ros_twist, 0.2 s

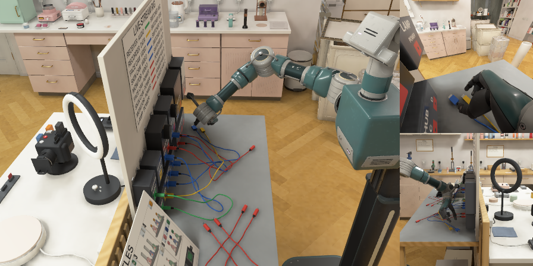R 567 -469 65, 42 -43 -80, -70 -71 1, 20, tips 15 22 124, 15 71 126, 6 43 74, -10 40 66, -21 39 60. Base. Camera 576 896 972, 0 -81 -58, -100 3 -3

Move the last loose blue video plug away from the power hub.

twist: {linear: {x: 0.011, y: -0.008, z: -0.004}, angular: {x: 0.00, y: 0.00, z: 0.00}}
gripper: {position: 0.025}
thumb: {thumb_x: 0.000, thumb_y: -0.005, thumb_z: 0.000}
index: {index_x: 0.000, index_y: 0.005, index_z: 0.000}
middle: {middle_x: 0.000, middle_y: 0.000, middle_z: 0.000}
ring: {ring_x: 0.000, ring_y: 0.000, ring_z: 0.000}
little: {little_x: 0.000, little_y: 0.000, little_z: 0.000}
cmd_vel: {linear: {x: 0.000, y: 0.000}, angular: {z: 0.00}}
